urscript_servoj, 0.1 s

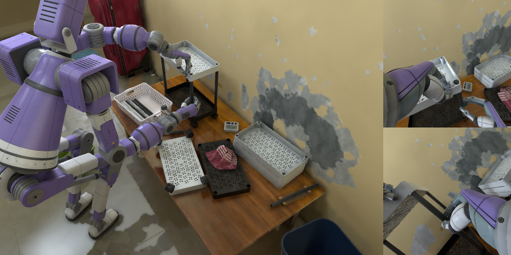R joints 35 4 12 95 10 5 79, 614 -288 216, 91 42 -4, 42 -90 12, 10, tips 14 33 124, 19 59 125, 4 57 125, -12 54 120. L joints 131 -6 -91 65 66 -48 60, 626 -253 350, -10 -32 -94, -90 44 -5, 0, tips 15 -37 124, 21 -49 125, 4 -49 124, -11 -48 120. Torso joints 128. Base. Camera -369 -972 1164, 59 42 -69, 56 -83 -3
servoj([0.6136, 0.0668, 0.2047, 1.6567, 0.1682, 0.0894, 1.3831]) # right
rq_move(228) # right
set_thumb([0.014, 0.033, 0.124]) # right
set_index([0.019, 0.059, 0.125]) # right
set_middle([0.004, 0.057, 0.125]) # right
set_ring([-0.012, 0.054, 0.120]) # right
servoj([2.2830, -0.1048, -1.5894, 1.1391, 1.1600, -0.8449, 1.0445]) # left
rq_move(255) # left
set_thumb([0.015, -0.037, 0.124]) # left
set_index([0.021, -0.049, 0.125]) # left
set_middle([0.004, -0.049, 0.124]) # left
set_ring([-0.011, -0.048, 0.120]) # left
set_torso([0.128])
set_base([0.000, 0.000, 0.0000])

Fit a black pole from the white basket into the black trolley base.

servoj([0.6147, 0.0636, 0.2055, 1.6632, 0.1677, 0.0825, 1.3816]) # right
rq_move(255) # right
set_thumb([0.015, 0.059, 0.113]) # right
set_index([0.019, 0.047, 0.120]) # right
set_middle([0.005, 0.047, 0.120]) # right
set_ring([-0.011, 0.052, 0.119]) # right
servoj([2.2873, -0.1058, -1.5857, 1.1403, 1.1636, -0.8492, 1.0429]) # left
set_thumb([0.019, -0.067, 0.109]) # left
set_index([0.018, -0.024, 0.110]) # left
set_middle([0.005, -0.046, 0.122]) # left
set_ring([-0.011, -0.047, 0.120]) # left
